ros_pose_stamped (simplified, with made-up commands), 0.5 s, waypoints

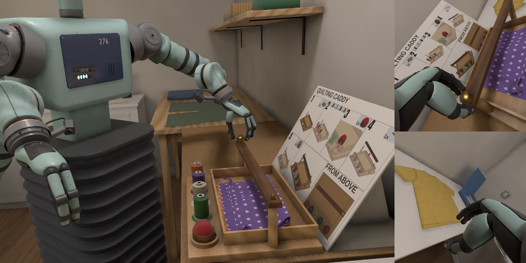R 399 -334 196, 25 -7 -96, 93 -26 26, 45, tips 13 10 105, 18 68 105, 3 68 105. L 389 237 142, 1 -2 -100, -99 -12 0, 31, tips 13 -17 105, 17 -61 106, 4 -61 105. Base. Camera 793 -541 424, -56 78 -29, 82 57 -7
right_pose: {position: {x: 0.3989, y: -0.3342, z: 0.1959}, orientation: {x: 0.790, y: 0.598, z: 0.079, w: 0.107}}
right_gripper: {position: 0.0453}
right_thumb: {thumb_x: 0.0128, thumb_y: 0.0104, thumb_z: 0.1046}
right_index: {index_x: 0.0180, index_y: 0.0681, index_z: 0.1050}
right_middle: {middle_x: 0.0033, middle_y: 0.0684, middle_z: 0.1053}
left_pose: {position: {x: 0.3889, y: 0.2371, z: 0.1416}, orientation: {x: 0.749, y: -0.662, z: 0.009, w: 0.005}}
left_gripper: {position: 0.0308}
left_thumb: {thumb_x: 0.0128, thumb_y: -0.0174, thumb_z: 0.1046}
left_index: {index_x: 0.0174, index_y: -0.0606, index_z: 0.1057}
left_middle: {middle_x: 0.0036, middle_y: -0.0611, middle_z: 0.1052}
base: {forward: 0.0000, left: 0.0000, turn_left: 0.000}

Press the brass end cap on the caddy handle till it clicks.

right_pose: {position: {x: 0.4005, y: -0.3340, z: 0.1950}, orientation: {x: 0.790, y: 0.598, z: 0.078, w: 0.107}}
right_thumb: {thumb_x: 0.0131, thumb_y: 0.0104, thumb_z: 0.1045}
right_middle: {middle_x: 0.0033, middle_y: 0.0681, middle_z: 0.1054}
left_pose: {position: {x: 0.3903, y: 0.2374, z: 0.1366}, orientation: {x: 0.749, y: -0.663, z: 0.008, w: 0.005}}
left_gripper: {position: 0.0202}
left_thumb: {thumb_x: 0.0128, thumb_y: -0.0235, thumb_z: 0.1046}
left_index: {index_x: 0.0174, index_y: -0.0546, index_z: 0.1057}
left_middle: {middle_x: 0.0036, middle_y: -0.0561, middle_z: 0.1053}
base: {forward: 0.0000, left: 0.0001, turn_left: 0.000}
